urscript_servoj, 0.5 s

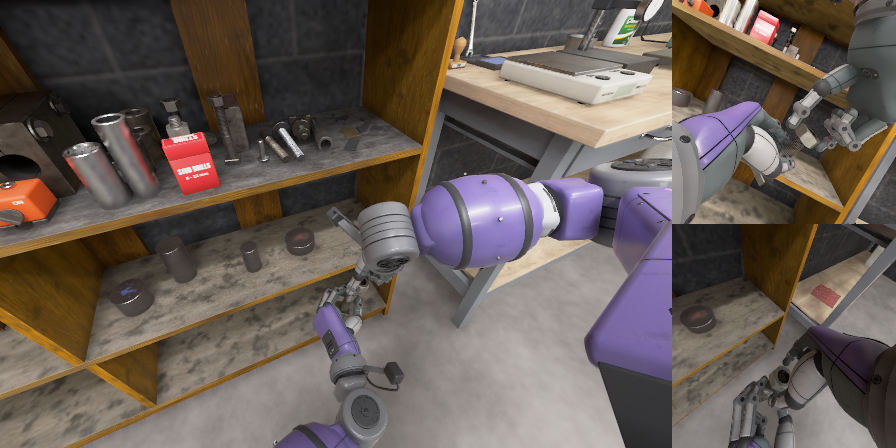R joints 88 72 -72 131 -137 90 -35, 451 -285 630, 18 31 -93, 21 -94 -28, 32, tips 15 14 125, 15 79 125, 6 43 74, -10 40 66. L joints 61 -6 -86 71 -72 -56 162, 460 -266 584, 48 -81 -33, -86 -37 -35, 12, tips 15 -32 124, 22 -59 125, 6 -59 124, -10 -43 56. Torso joints 199. Head -36 42. Camera 215 -49 1083, 60 -44 -67, -59 -81 0
servoj([1.5444, 1.2491, -1.2622, 2.2871, -2.3934, 1.5699, -0.6156]) # right
rq_move(170) # right
set_thumb([0.015, 0.014, 0.125]) # right
set_index([0.015, 0.079, 0.125]) # right
set_middle([0.006, 0.043, 0.074]) # right
set_ring([-0.010, 0.040, 0.066]) # right
servoj([1.0732, -0.0983, -1.4962, 1.2423, -1.2532, -0.9759, 2.8334]) # left
rq_move(223) # left
set_thumb([0.015, -0.032, 0.124]) # left
set_index([0.022, -0.059, 0.125]) # left
set_middle([0.006, -0.059, 0.124]) # left
set_ring([-0.010, -0.043, 0.056]) # left
set_torso([0.199])
set_head([-0.6316, 0.7347])

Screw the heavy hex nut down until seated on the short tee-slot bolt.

servoj([1.5425, 1.2492, -1.2620, 2.2837, -2.3949, 1.5689, -0.6140]) # right
rq_move(194) # right
set_thumb([0.015, 0.021, 0.125]) # right
set_index([0.015, 0.072, 0.125]) # right
set_middle([0.007, 0.043, 0.074]) # right
set_ring([-0.010, 0.041, 0.065]) # right
servoj([1.0731, -0.0974, -1.4949, 1.2463, -1.2516, -0.9757, 2.8298]) # left
rq_move(255) # left
set_thumb([0.019, -0.057, 0.114]) # left
set_index([0.021, -0.046, 0.120]) # left
set_middle([0.006, -0.050, 0.120]) # left
